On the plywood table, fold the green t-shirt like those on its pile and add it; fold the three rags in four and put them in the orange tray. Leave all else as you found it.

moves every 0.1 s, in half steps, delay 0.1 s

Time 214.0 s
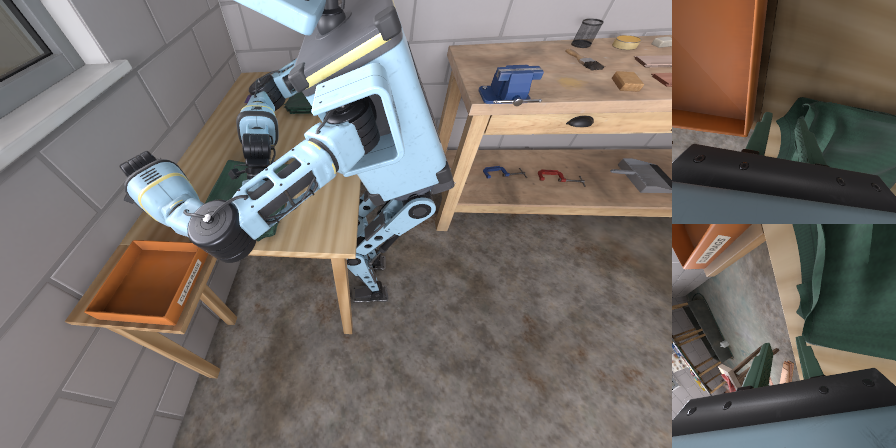C551 R433653377493581442509559580033e432612487 L378653381501600505512495599033e438602330

R506474548523500497500 L504474529496500500500
R507478550521500497500 L504478533496500502500
R506482552519500498500 L504484533
R507486550516500497500 L502488534498500501503e484488518
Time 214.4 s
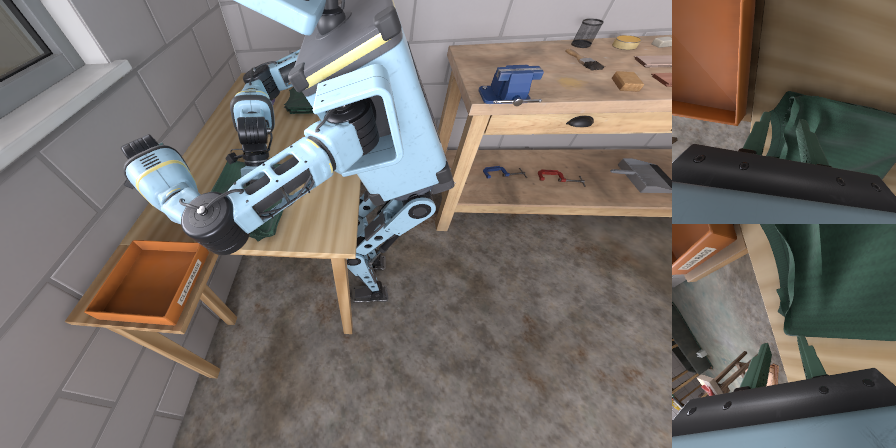C551 R435648387495590456510544589037e429604488 L379647387500600502512498599037e434600333

R505490546513500499500 L503492531497500499500
R504492540511500500503 L503494527
R505494531508500499500 L503496523
R503496521505500498500 L502498514
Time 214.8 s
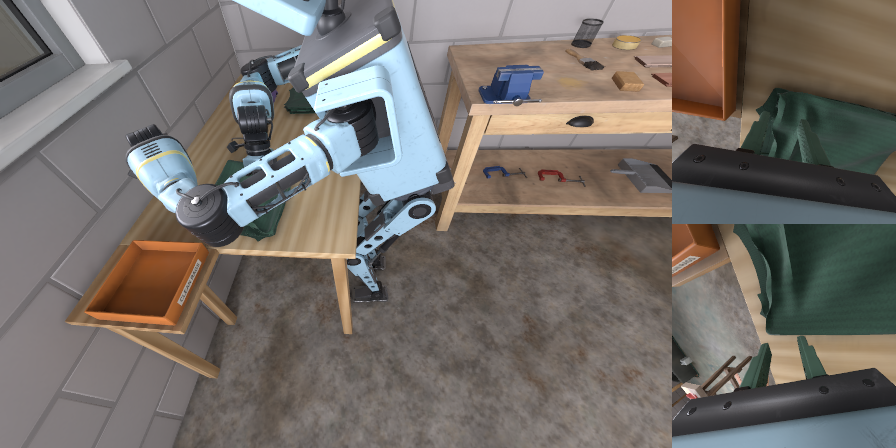C551 R436646396495593464511536593040e427600493 L379645394500600500512500599040e431598337

R500498511 L501500508
hold
hold
hold
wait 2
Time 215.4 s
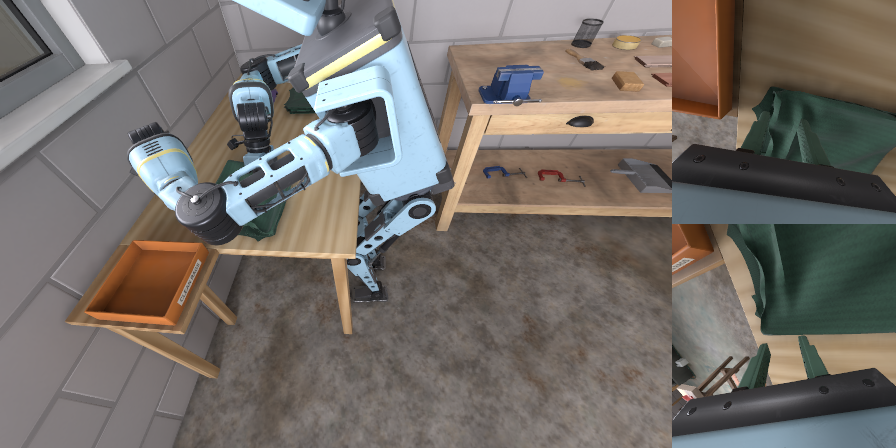C551 R436645399496594466511534593040e427600494 L380645395500600501512499599040e431598338

R502500505503500501500 L500498504498508501500
R503498512504500500500 L500498511498516501500
R504498518506500499500e497486508 L502496519500524500500
R503498523506500499500 L502496523500530500503
R502498523506500499500 L502494525500534500500
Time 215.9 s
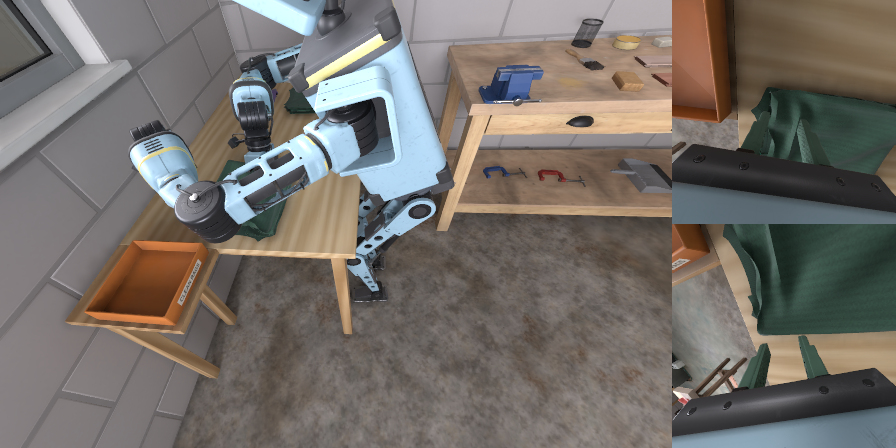C551 R437645401496595469511532594040e426598495 L380645397500600500522500598040e430598339

R502498523508500499503 L502496525500534500500
R504498524508500499500 L502496523500534500500
R506498524508500499500 L502496523500534500500
R503498523508500499500 L502496525500534500500
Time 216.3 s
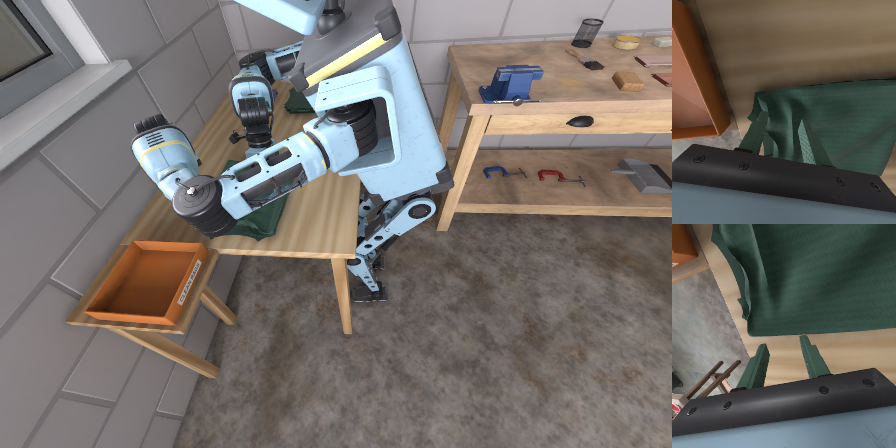C551 R437645406497596474511527596043e426597497 L380644403500600500546500589043e428597343

R503498523508500499500 L502498525500534500500
R503498523508500499500 L502498525500534500500
R503500523506500499503 L502498523502534499503
R503500523506500499500 L502498523502532499500
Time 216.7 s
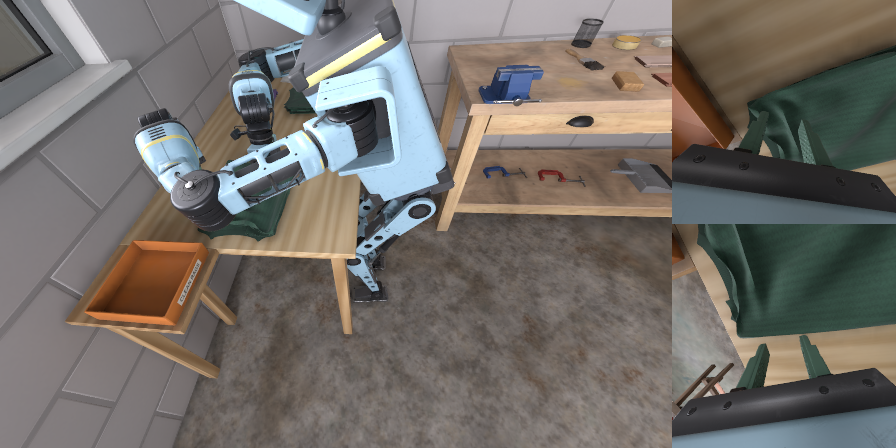C551 R438644411498598479511521597043e425595499 L381643408500600500567500574043e426597347

R503500523508500499500 L502500525500532500500
R503498523508500499500 L502500525500534500500
R503500523508500499500 L502498525500534500500
R503500523508500499500 L502498523501534502500
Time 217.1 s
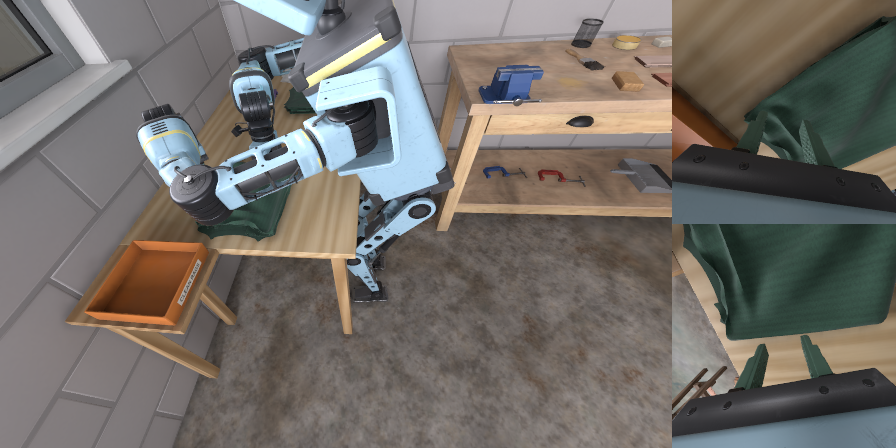C551 R439644416498599485511516598046e425594501 L381643413500600500584500555046e424596350

R503500521508500499500 L502498523501534502500
R503498521506500499500 L502500525500534500500
R503500521506500499503 L502500525500534500503
R505500522508500499500 L502500523500532500500
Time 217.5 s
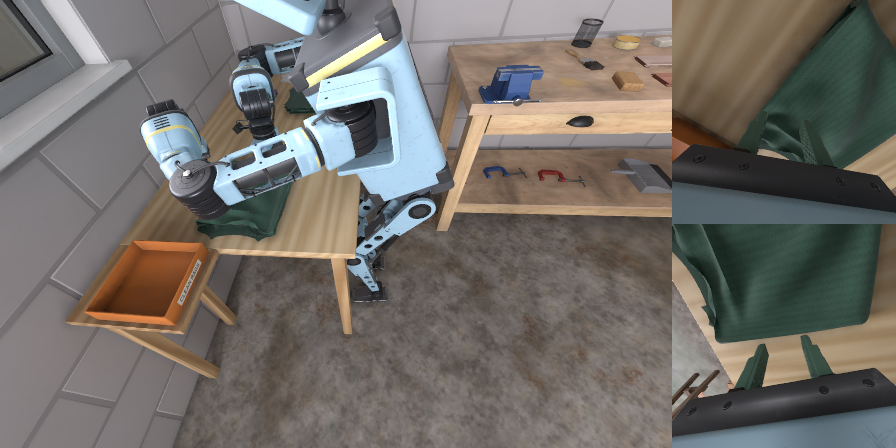C551 R439644420499599490512510599046e425593502 L381643418500600500595500532046e423596354

R504500520508500499500 L502500523500532500500
R503500521509500500500 L502500523500534500500
R503500521508500499500 L502500525500534500500
R503500521506500499500 L502500525500534500500
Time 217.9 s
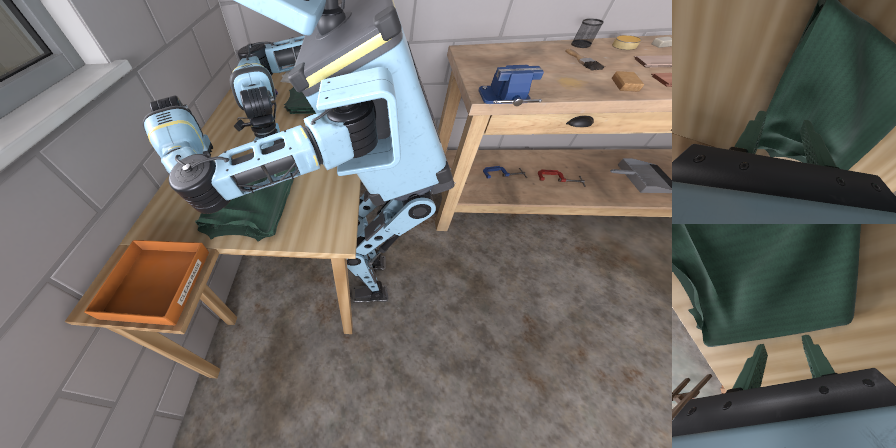C551 R440644425499600496512504599049e425592504 L382643424500600500600500507049e421596358

R503500521506500499500 L502500523500534500500
R504500520 L502500523500534500503
R504500518500500500503 L502500523500532500500
R502500519 L502502525500532500500
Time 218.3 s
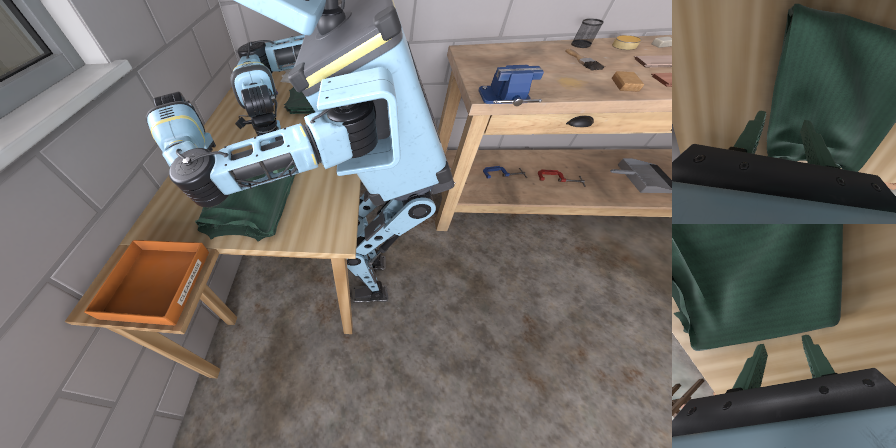C551 R441644429500600500512500599049e425591506 L382643429500600500598500481052e420595362

R502502519500500500500 L502502525500534500500
R504502518 L502502523500534500500
R504502520 L502502523500534500500
R504504520 L502504525501534502500
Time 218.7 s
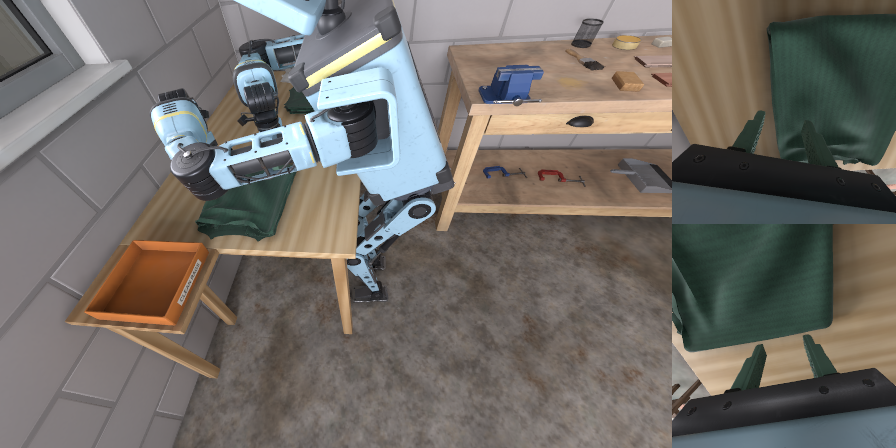C551 R441644434500600500512500599052e425592510 L383643434500600500590500457052e419595367

R502504519500500500503 L502504525501534502503
R502504519 L502504523500534500500
R504504518 L502504523500534500500
R504504518 L502504523500532500500
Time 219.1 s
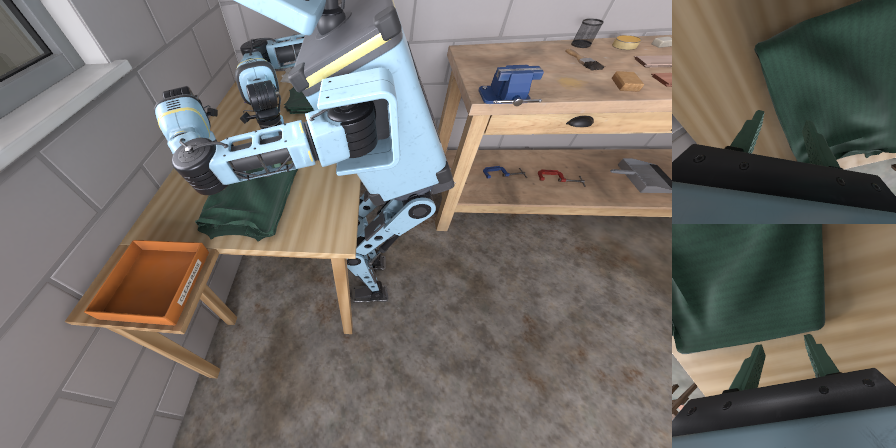C551 R442645438500600500512500599055e425592514 L383644439500600500576500435055e418595371

R504504518 L502506523500532500500
R504506518 L502506523500534500500
R502506519 L502506523500534500500
R504506518 L502506525500534500500
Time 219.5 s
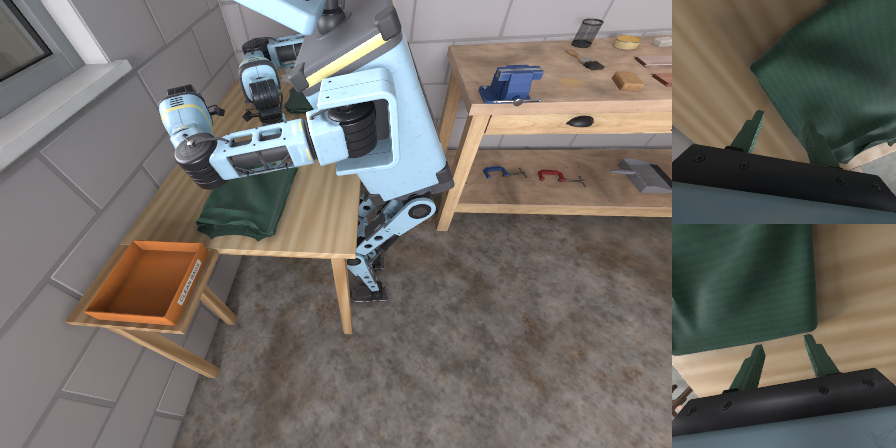C551 R443646442500600500512500599055e425593518 L383645445500600500558500418055e418595376

R504506518500500500503 L502508525500534500503
R501506517 L502508523500534500500
R501506517 L502508523500534500500
R503506516 L502508525500534500500
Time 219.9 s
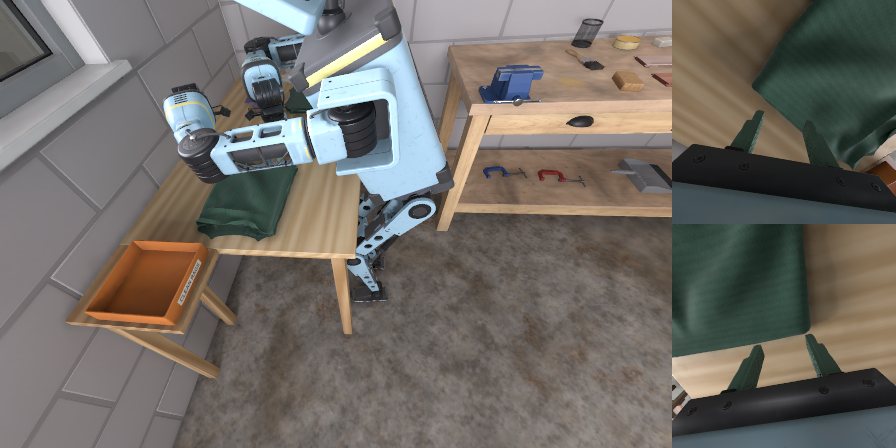C551 R443647446500600500512500599058e426594522 L384647450500600500535500406055e418595381

R504506518 L502508523500532500504
R504508518 L502508523501532502500
R503508516 L502508523501532502500
R502506514 L503508521500530500500
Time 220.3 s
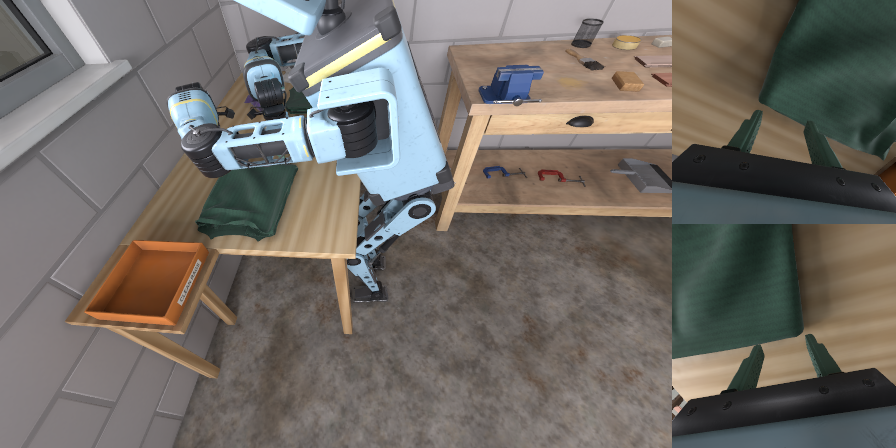C551 R444649449500600500512500599058e427594526 L384648455500600500511500401059e418595386

R501506513 L501508517500524500500
R501504508 L501506513500518500500
R501502506 L500504509500514500500
Re499492503 L500500504
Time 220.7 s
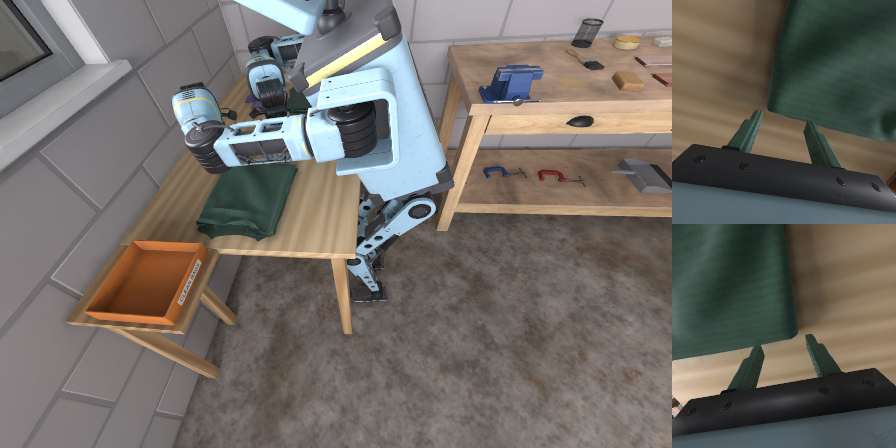C551 R444650452500600500512500599058e428595528 L385650459500600500492500400059e418595390

L501500502500502500500
hold
hold
R500508500497500499500 L500508500498500501500
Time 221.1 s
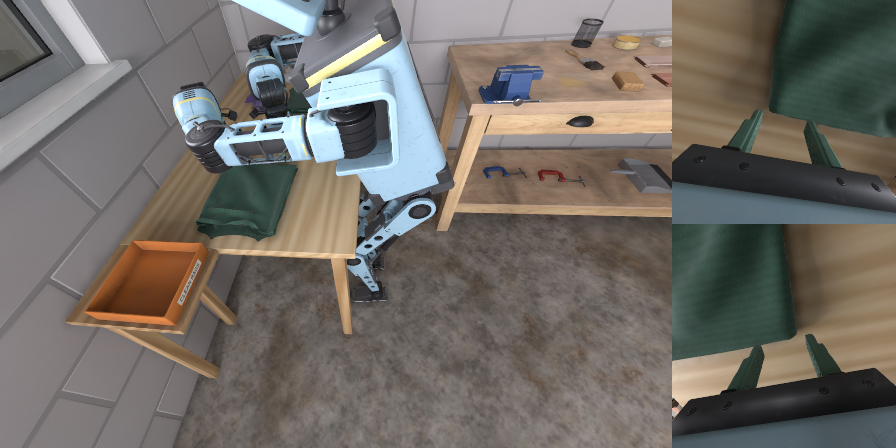C551 R444650452500600500512500599058e428594529 L385650459500600500489500401059e418595390

R497516499496500500500 L503516501494500501500
R496524502492500501500 L503526503491500500500
R496530502490500502500 L503530503489500500497
R496534502487500501500 L503532503488500503500
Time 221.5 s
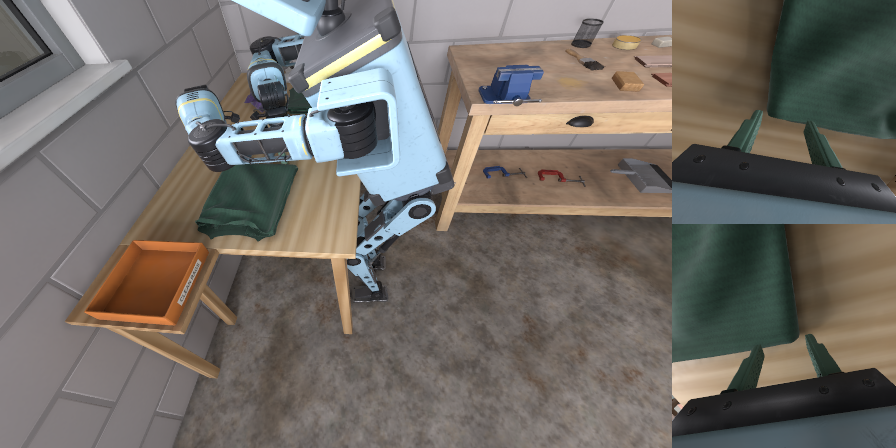C551 R444654452499600495512505599058e429597531 L385654460500600495489495401059e419596393

R496534500487500501497 L503532503488500503500
R498534501490500502500 L501534502492500501500
R500534500494500501500 L500534500494500501500
R500534500496500500500 L500532500496500500500
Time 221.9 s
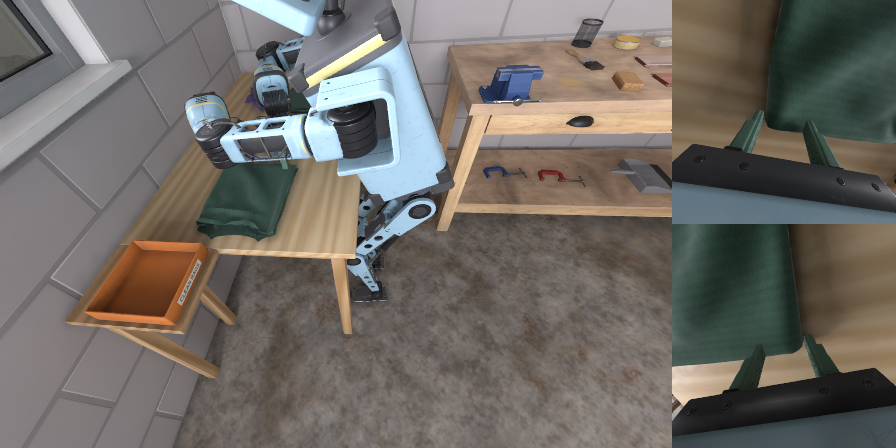C551 R443661453498599487512513599055e431603536 L385662460498599488489488401056e420599398

R498532501 L500530500
R500530500 L500526500
R502526499 L500522500
R500518500 L500518500
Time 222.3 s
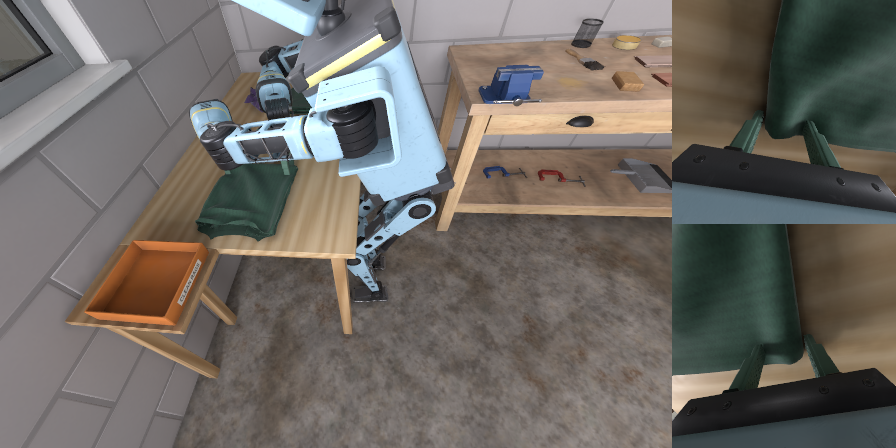C551 R443668453499599486512514598055e433607537 L385667460499599486489486402056e421602400

R500512500 L500512500
R500508500
L500504500
hold
hold
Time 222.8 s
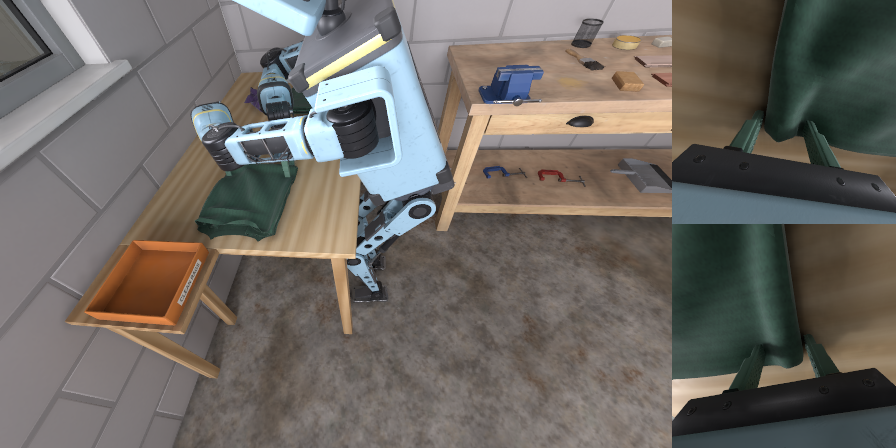C551 R443670452498599486512514598055e434609537 L385669460498599486489486402056e422603401

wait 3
R499504498502500499495 L501504497500500500495
R498504496502500499490 L500504496500500500489
R498504496 L499502494
R499504498500500500493e497494493 L500504496502500499494
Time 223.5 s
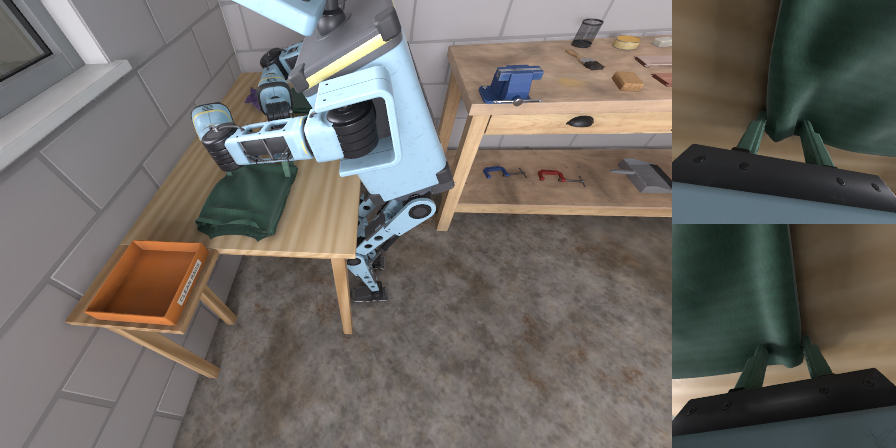C551 R443670452499599486512514598046e434609537 L385669460498599486489486402046e421603400

R498504496 L498504495
R498504496503500501495 L499504494500500500494
R498504496 L499504494500500500500
R498504496502500499494 L499504494502500499494
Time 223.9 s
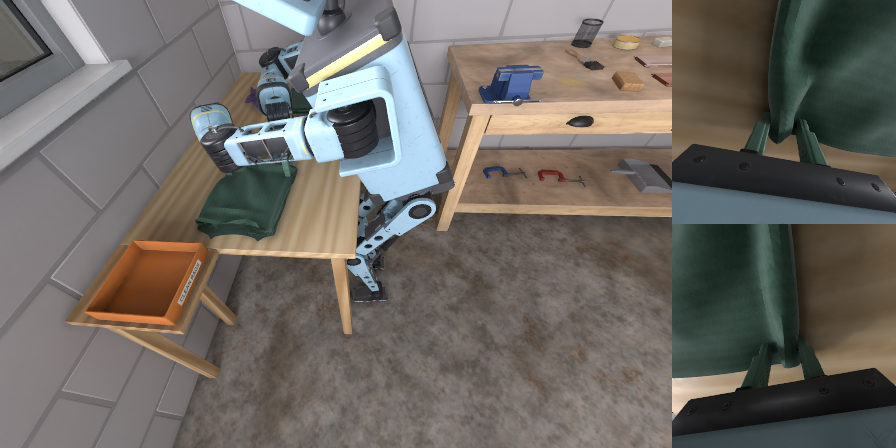C551 R443670451498599485511515598035e433608536 L385669458498599486489486402035e421603399

R500504496 L499504494
R500506496502500499494 L499506494500500500494
R498506496 L499506494
R498506496502500499494 L500506496500500500494
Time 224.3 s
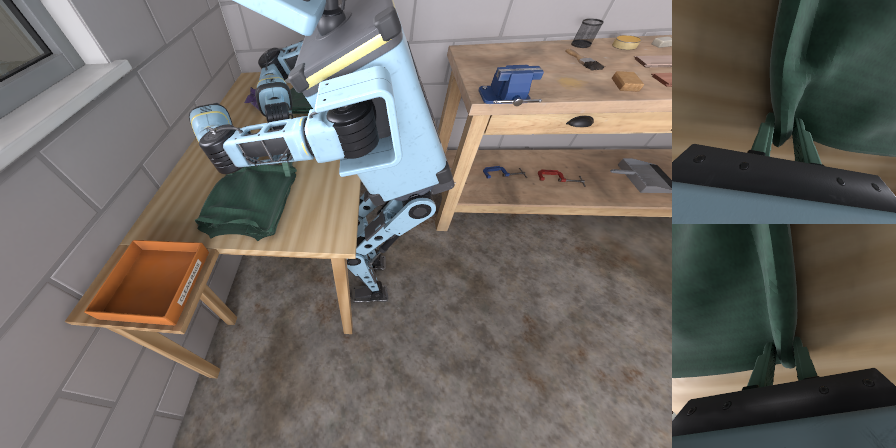C551 R443670450498599485511515598024e432608534 L385669457498599486489486402024e421603398

R500506496 L498506495
R500506496503500501494 L498508495502500499493
R500506496 L499508494
R500508496502500499493 L499508492500500500492
